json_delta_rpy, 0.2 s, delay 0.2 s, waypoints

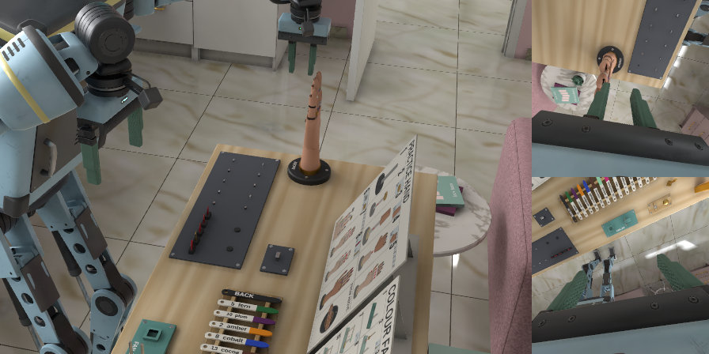R 401 -321 430, 0 0 -100, 0 -100 0, 110. L 454 368 292, -1 -1 -100, -98 -19 1, 33. Base. Camera 1004 -1190 1100, -31 77 -56, 92 39 3

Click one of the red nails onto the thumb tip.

{"right": {"position": {"x": 0.6, "y": -0.3, "z": -0.8}, "rotation": {"roll": 0.0, "pitch": -0.1, "yaw": 0.0}}, "left": {"position": {"x": -30.7, "y": -70.8, "z": -62.6}, "rotation": {"roll": -0.2, "pitch": 0.2, "yaw": 0.0}, "grip": 0.18}, "base": {"forward": -0.2, "left": 0.3, "turn_left": 0.0}}
